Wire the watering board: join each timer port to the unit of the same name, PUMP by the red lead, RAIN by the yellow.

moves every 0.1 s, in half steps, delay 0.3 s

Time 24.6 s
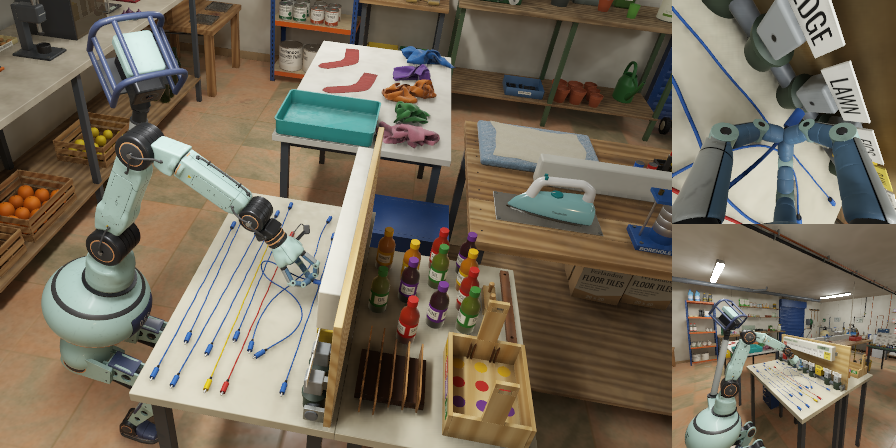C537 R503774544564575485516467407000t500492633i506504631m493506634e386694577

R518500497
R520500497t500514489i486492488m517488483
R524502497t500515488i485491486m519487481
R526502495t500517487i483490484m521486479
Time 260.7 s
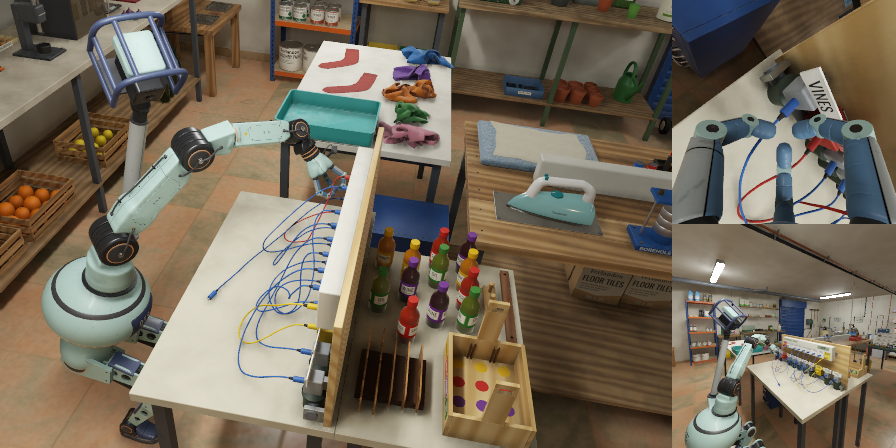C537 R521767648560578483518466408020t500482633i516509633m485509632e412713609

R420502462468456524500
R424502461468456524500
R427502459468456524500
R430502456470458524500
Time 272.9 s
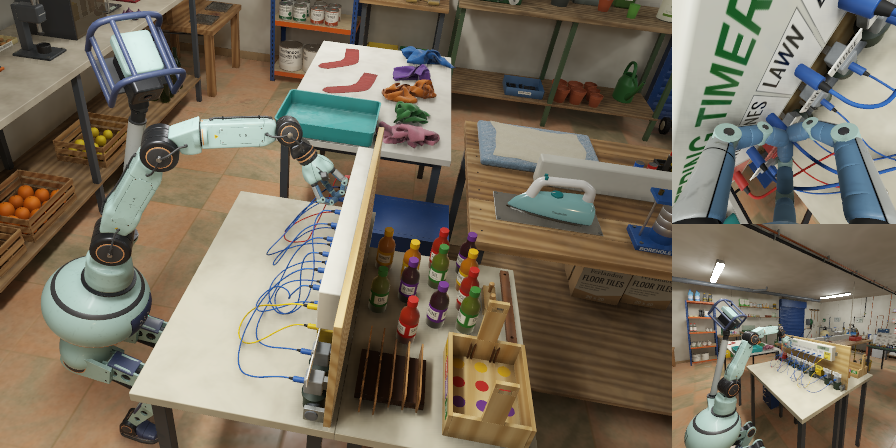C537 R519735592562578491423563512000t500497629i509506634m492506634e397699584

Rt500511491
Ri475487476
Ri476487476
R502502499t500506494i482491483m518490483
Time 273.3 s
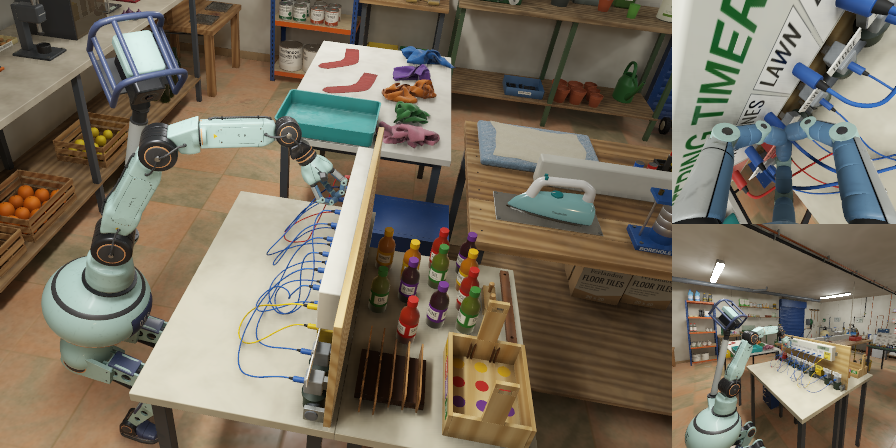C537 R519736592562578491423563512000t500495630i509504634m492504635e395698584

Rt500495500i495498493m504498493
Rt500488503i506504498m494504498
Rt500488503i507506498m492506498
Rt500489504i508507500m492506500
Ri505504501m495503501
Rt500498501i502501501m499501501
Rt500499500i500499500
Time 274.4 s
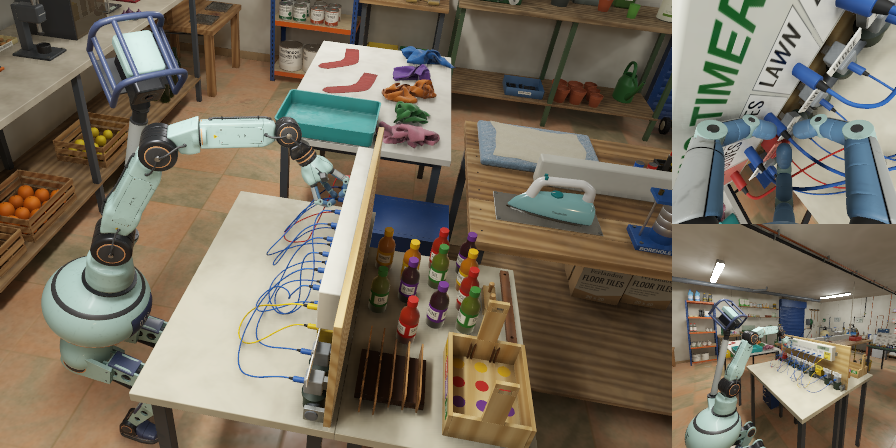C537 R519736592562578491423563512021t500483632i516510633m484510633e395698584

R472474504t500485502i515509505m484509504
R452482509t500482509i520512513m479512513
R430486512t500481512i517510512
R414490514t500488510
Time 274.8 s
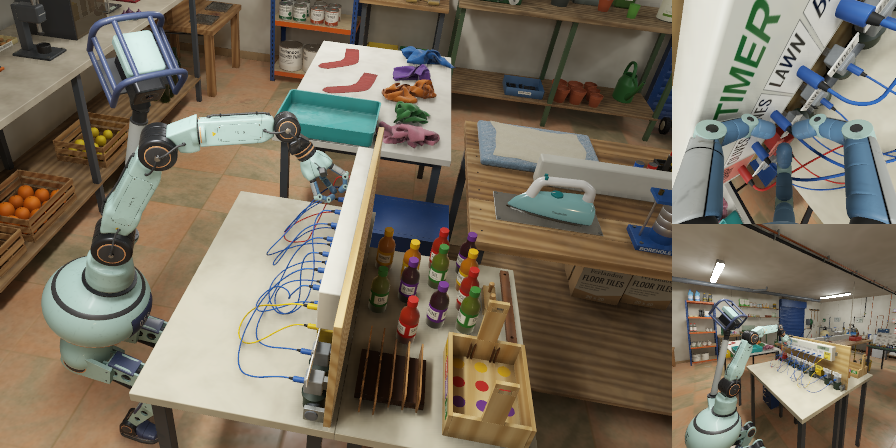C537 R518731592562578491423563512022t500480633i517509632m484510633e395698584

R406498514
R406506516499500502500
R421512514
R438516511
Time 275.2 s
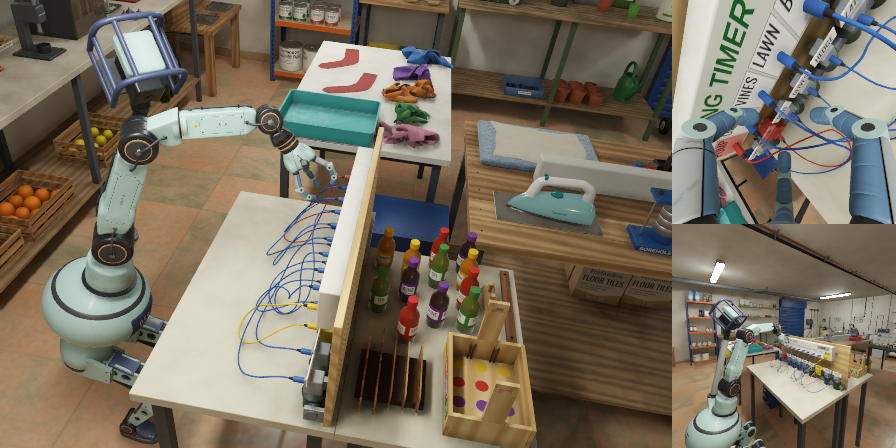C537 R506728594562578491423563512065t500460643i536520644m464521644e381692582

R460514507
R476510503
R489504501
R498502501
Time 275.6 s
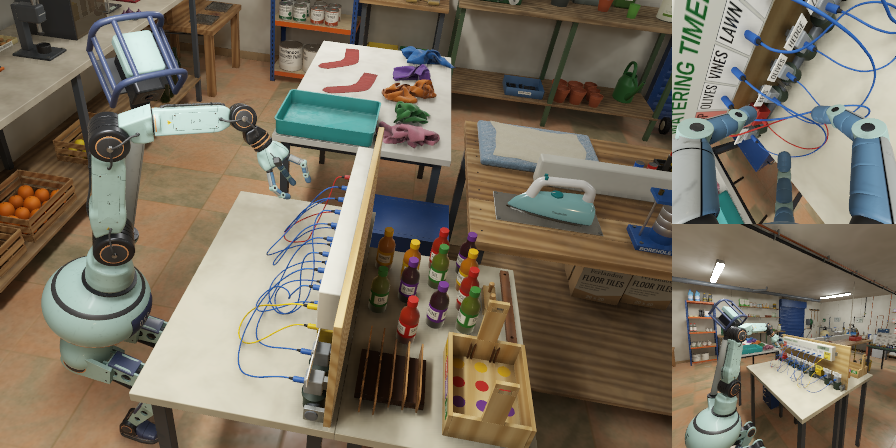C537 R486730597562578491423563512070t500457646i537521645m463522646e365689576

hold
hold
hold
hold
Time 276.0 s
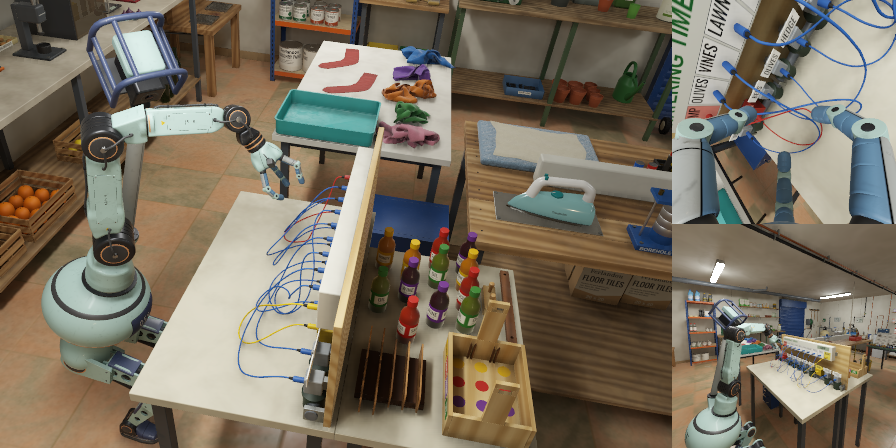C537 R482732598562578491423563512070t500457645i537521645m463522646e362688575

hold
hold
hold
hold
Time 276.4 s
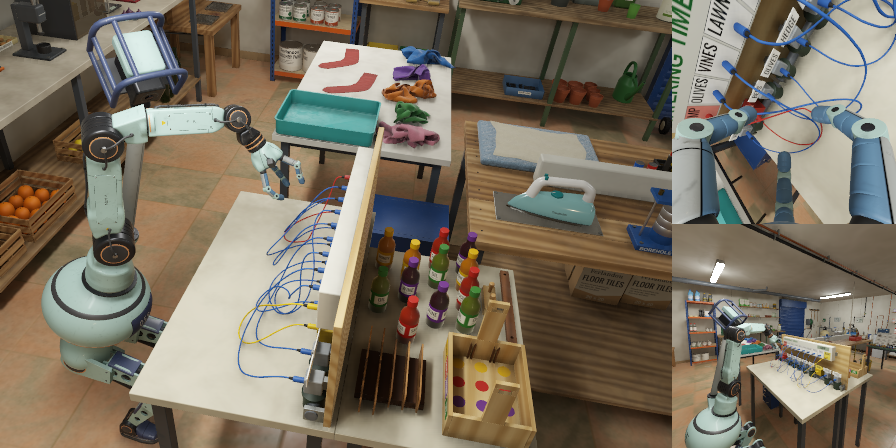C537 R483732598562578491423563512070t500457645i537521645m463522646e362688575

hold
hold
hold
hold
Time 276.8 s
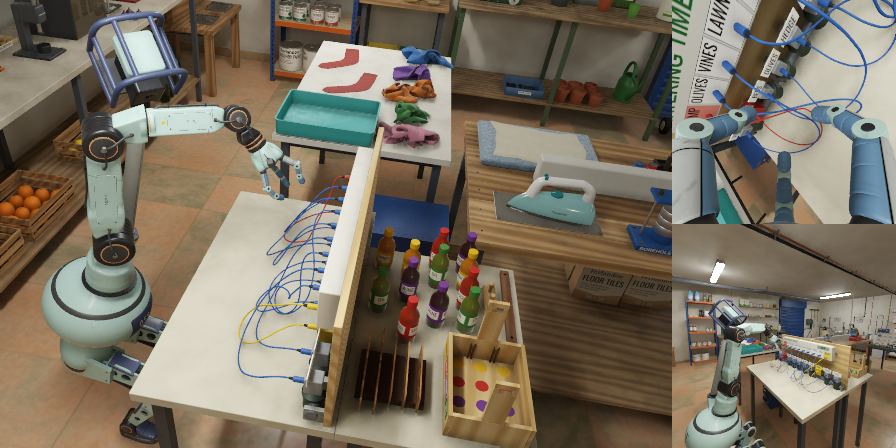C537 R483732598562578491423563512070t500457645i537521645m463522646e362688575

done
